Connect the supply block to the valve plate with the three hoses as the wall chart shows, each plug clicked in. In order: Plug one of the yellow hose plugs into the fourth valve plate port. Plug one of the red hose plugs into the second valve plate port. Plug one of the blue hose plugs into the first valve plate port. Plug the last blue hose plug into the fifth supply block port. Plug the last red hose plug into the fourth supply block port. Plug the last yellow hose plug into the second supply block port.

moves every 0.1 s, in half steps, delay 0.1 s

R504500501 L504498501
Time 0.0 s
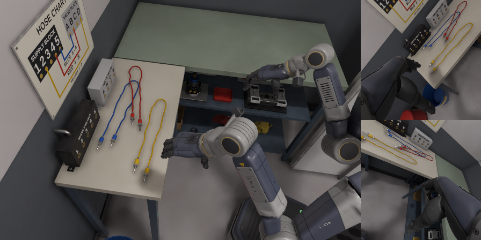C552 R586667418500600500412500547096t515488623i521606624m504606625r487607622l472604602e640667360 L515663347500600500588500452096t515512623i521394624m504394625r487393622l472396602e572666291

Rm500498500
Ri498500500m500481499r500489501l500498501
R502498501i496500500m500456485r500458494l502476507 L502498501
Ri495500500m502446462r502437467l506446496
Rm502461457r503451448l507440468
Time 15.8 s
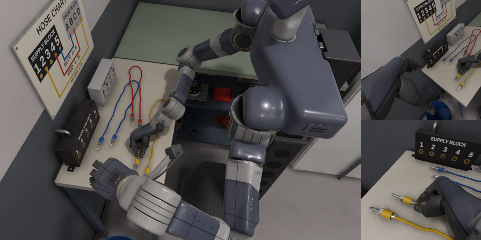C552 R472721382491586450402500517000t517536626i516553626m506544575r490540566l479539560e522680479 L475644320501596528584514447096t515512623i521394624m504394625r487393622l472396602e540660282

Rt502535484i506468483m500500497r500500497l501500497
Rt503546475i507460474m500500497
Rt502546475m500500497r500500497l501501497
Rm500500497r500500497
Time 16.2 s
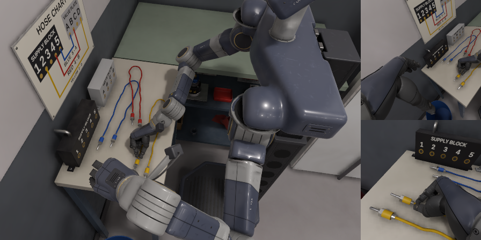C552 R472722381491586450402500517000t517537626i517552626m506544571r490540562l479539557e522680479 L475644320501596528584514447096t515512623i521394624m504394625r487393622l472396602e540660282

R502500504m500500497l500500498
R502494504m500500497r500500497l500500498
R500478503m500500497l500500498
R502462501t503538481i507465480m500500497r500501497l500501498e484484501
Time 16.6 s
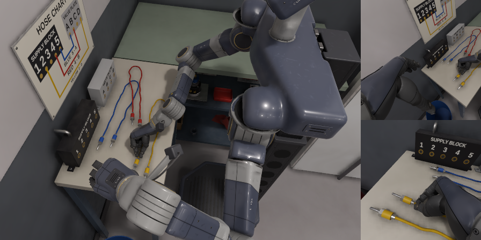C552 R472720382491587451402500518000t517538626i517552626m506544567r490540559l479540554e522680479 L475644320502596528584514447096t515512623i521394624m504394625r487393622l472396602e540660282

R502458501t501530487i505472486m500500497r500501497l500501498e482482501
R503464502t501524491i504478491m500500497l500501498
R504480501r500501499
R502492501m500501498r500502499l500501499
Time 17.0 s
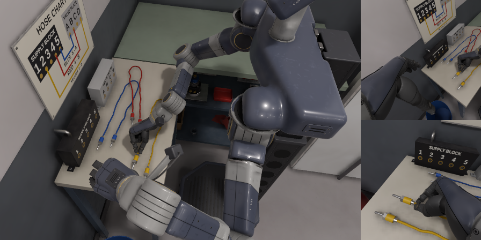C552 R472713382491587451402500518000t516537626i516553626m506544563r490541556l478541551e519677479 L475644320501596528584514447096t515512623i521394624m504394625r487393622l472396602e540660282

R502498501
hold
Rr499501500
R502496501500502500500
R503476502496510502500
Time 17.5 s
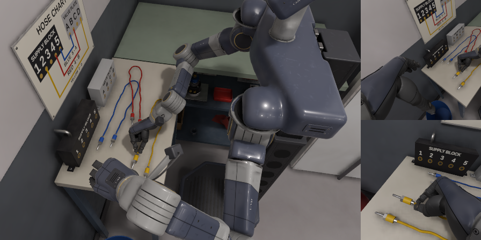C552 R472713382491587451402500518000t516537626i516553626m506545562r490543556l478542551e519677479 L475644320501596528584514447096t515512623i521394624m504394625r487393622l472396602e540660282

R506452502490520503500
R506438502488528503500e495504476
R505432504485532504500t501527489i505476489e488500472
R504432508484534505500t502531487i506472487e490504470
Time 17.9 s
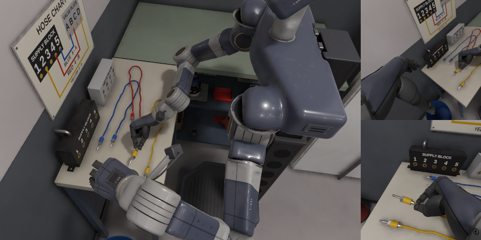C552 R472702382481583447406500534000t516537626i516553626m506545562r490543556l478542551e518678475 L475644320501596528584514447096t515512623i521394624m504394625r487393622l472396602e540660282

R504438515485534507500t502534484i506468483e493504473
R502448528485532507500t503538481i507465480
R501458540486532509500t504541478i508462477
R499464549486532509500t504544475i509459473
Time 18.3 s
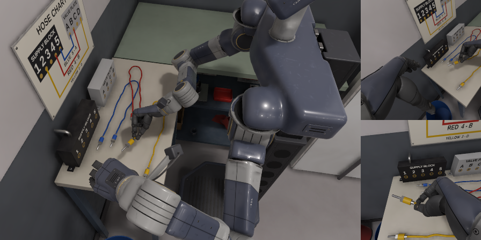C552 R472689386463575445418501557000t516538626i517553626m506545562r490543556l478542551e519680471 L475644320502596528584514447096t515512623i521394624m504394625r487393622l472396602e540660282

R500464552486532509500
R500468552486532509500t504541478i508461476e511508505
R497470555487532511500t505542477i509460475e509504509
R495476565489532509500t505544475i509459473e515508513
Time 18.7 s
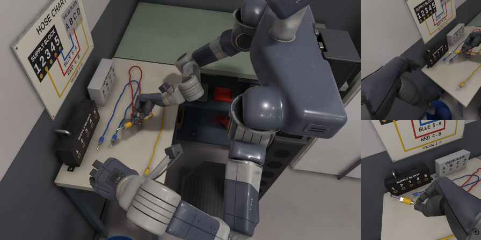C552 R470681398444565449434503575000t516538626i516553626m506545562r490543556l478542551e522682472 L475644320501596528584514447096t515512623i521394624m504394625r487393622l472396602e540660282

R495482578491532506500t504541478i508462477e520510520
R493490591496532502500t503537481i507465480e524510528
R492496600497534500500t503534484i507468483e529508531
R489500603496534499500t502527489i505475489r500501499e533508534
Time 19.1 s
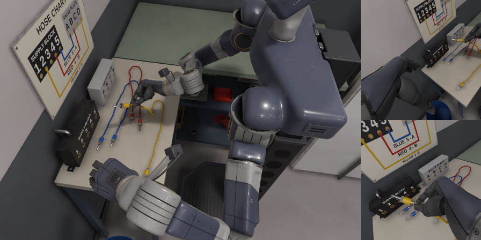C552 R468677416431561461454505589000t516538626i516553626m506545562r490543556l478542551e528685479 L475644320502596528584514447096t515512623i521394624m504394625r487393622l472396602e540660282

R489500603498534499500t502528488i505474487e534508532
R489502603500532497500t501524490i504477490e533506529
R490510602497530493500e533506529
R490522599497528488500t501526490i504474489e533506526
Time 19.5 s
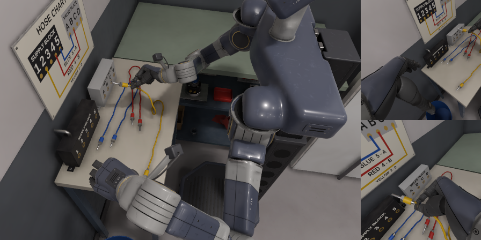C552 R465678440424561478478508597000t516538626i517554626m506545562r490544555l478542551e536686486 L475644320501596528584514447096t515512623i521394624m504394625r487393622l472396602e540660282

R488532598497524483500t501524491i504476490e532504524
R487540597500522480500e530502520
R488544595499520477500t501527489i504476489e524500518
R488548588498518476500t502531487i505472487r500500501e518498516
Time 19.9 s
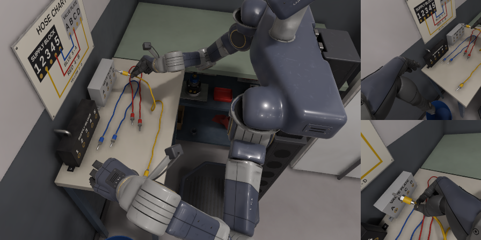C552 R462686462431571490498511599000t516537626i516553626m506545562r490544555l478542551e543687490 L475644320501596528584514447096t515512623i521394624m504394625r487393622l472396602e540660282

R489550583496516478500t503534484i506468483e513498512
R489558569498514479500t503537481i507464480e511498508
R491562553497510480500t504541478i508461476e508500503
R491560536496506485500t505544475i509458473e504502501
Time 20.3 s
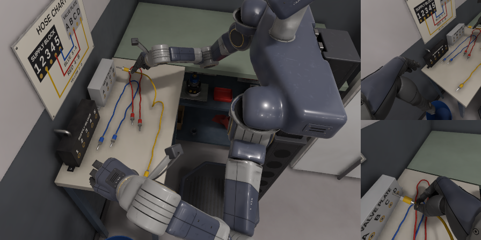C552 R460699479443582496511513599000t516538626i517553626m506545562r490544556l478542551e546687492 L475644320501596528584514447096t515512623i521394624m504394625r487393622l472396602e540660282

R488552523498504489500
R487536511t504538481i508464480r500500499
R489520505t504537481i508465480
R496508502t503536482i507466481
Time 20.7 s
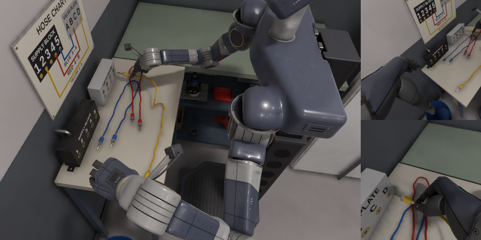C552 R457710483449586496514514598000t516538626i516553626m506545562r490544556l478542551e545687492 L475644320502596527584514447096t515512623i521394624m504394625r487393622l472396602e540660282

Rt502528488i505473487
Rt501524490i504477490
Rt501524491
Rt501524491
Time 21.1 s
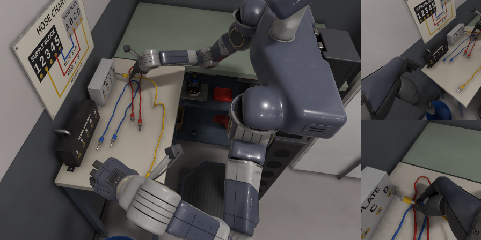C552 R457710483449586496514514598000t516538626i517554626m506545562r490544555l478542551e546687491 L475644320501596527584514447096t515512623i521394624m504394625r487393622l472396602e540660282

hold
hold
hold
hold
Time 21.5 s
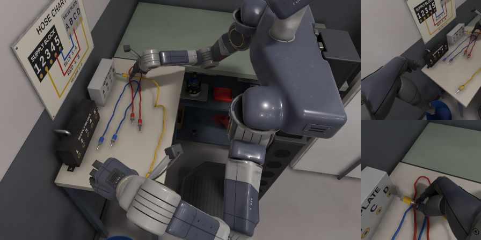C552 R457710483449586496514513598000t516538626i517554626m506545562r490544555l478542551e545687491 L475644320501596528584514447096t515512623i521394624m504394625r487393622l472396602e540660282

hold
hold
hold
hold
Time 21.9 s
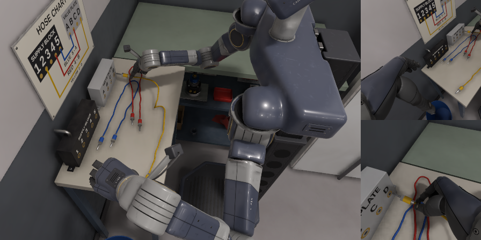C552 R457710483449586496514513598000t516538626i517554626m506545562r490544555l478542551e545687491 L475644320501596528584514447096t515512623i521394624m504394625r487393622l472396602e540660282

hold
hold
hold
hold
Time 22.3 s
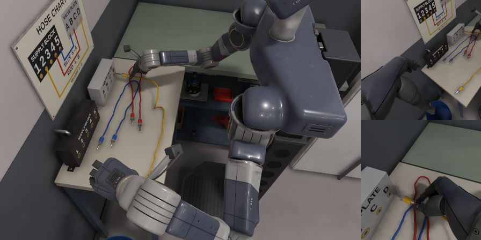C552 R457710483449586496514513598000t516538626i517554626m506545562r490544555l478542551e545687491 L475644320501596528584514447096t515512623i521394624m504394625r487393622l472396602e540660282

hold
hold
hold
hold
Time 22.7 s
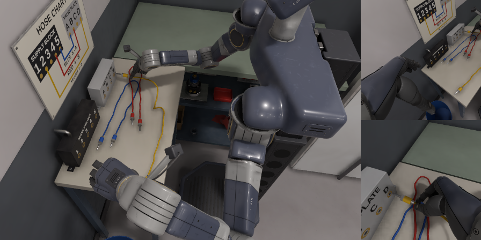C552 R457710483449586496514513598000t516538626i517554626m506545562r490544555l478542551e545687491 L475644320501596528584514447096t515512623i521394624m504394625r487393622l472396602e540660282

hold
hold
R500506500
R496510499
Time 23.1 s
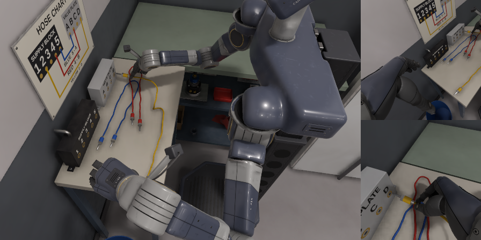C552 R457710483449586496514513598000t516538626i517554626m506545562r490544555l478542551e546687491 L475644320501596528584514447096t515512623i521394624m504394625r487393622l472396602e540660282

R491508499
R489504502
R486502505498498499500
R484498508500494497500
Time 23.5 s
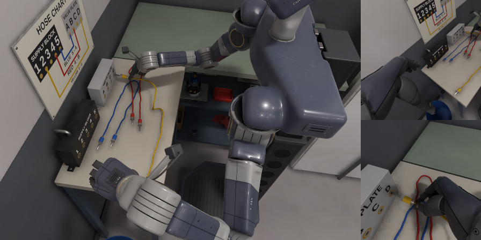C552 R454712483449586495514514598000t516538626i517554626m506545562r490544555l478542551e544687491 L475644320501596528584514447096t515512623i521394624m504394625r487393622l472396602e540660282

R480496510500492497500
R479498512500494497500
R473498510e477482508
R465500507499498502500t502528488i505473487
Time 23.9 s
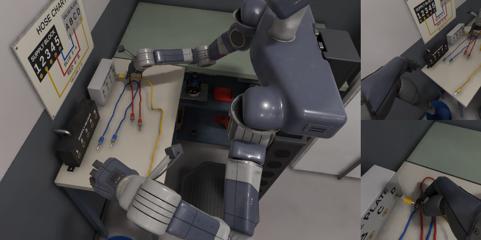C552 R450712485452587493510514599000t516538626i517554626m506545562r490544555l478542551e540684493 L475644320501596528584514447096t515512623i521394624m504394625r487393622l472396602e540660282

R464502506t503532485i506469484
R462502505t504535483i507466482
R468502504t507528488i505472487m500500501r500499501l501500501
R477506501t511521492i504480491m500500502r500499502l501499502
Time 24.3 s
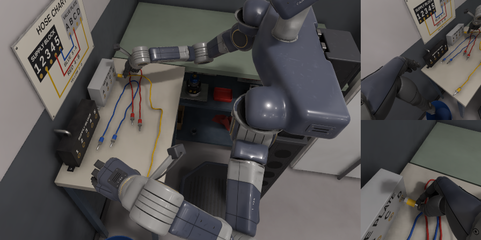C552 R446712486452588493511514598000t506541624i517549625m506545562r490543556l478542551e536682493 L476644320501596528584514447096t515512623i521394624m504394625r487393622l472396602e540660282

Rt511517495i503485494m500499504r500499503
Rt511519495i503484493r500499503l500499502
Rt511521494m500499503l500499502
Rt512523493i503482492
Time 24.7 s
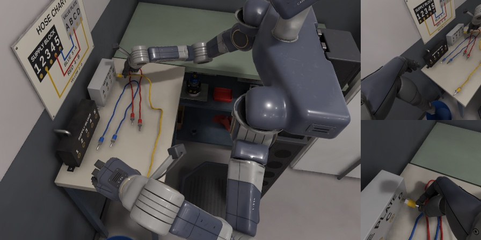C552 R446711486452588493511514598000t504540624i517549625m506544567r490542560l478540554e536682493 L476644320501596528584514447096t515512623i521394624m504394625r487393622l472396602e540660282

Rt512524493i504481491m500500501
Rt512525492i504479490
R471510499t512526491i504478489
R464510501t513527490i505477488
R459510502i505476488m500500499
